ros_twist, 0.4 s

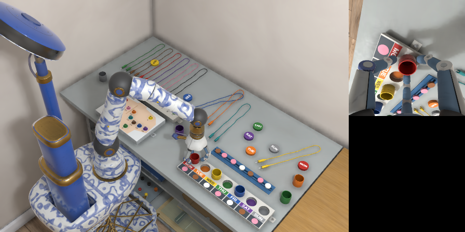R 299 -294 43, -1 0 -100, 100 0 -1, 50, tips 0 -33 146, 29 16 147, -29 16 147. Base. Camera -610 -967 1487, 52 45 -73, 67 -74 2

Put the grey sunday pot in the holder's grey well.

twist: {linear: {x: 0.005, y: 0.041, z: 0.067}, angular: {x: 0.00, y: 0.00, z: 0.00}}
gripper: {position: 0.074}
thumb: {thumb_x: 0.000, thumb_y: -0.034, thumb_z: 0.000}
index: {index_x: 0.028, index_y: 0.017, index_z: 0.000}
middle: {middle_x: -0.028, middle_y: 0.017, middle_z: 0.000}
cmd_vel: {linear: {x: 0.000, y: 0.000}, angular: {z: 0.000}}
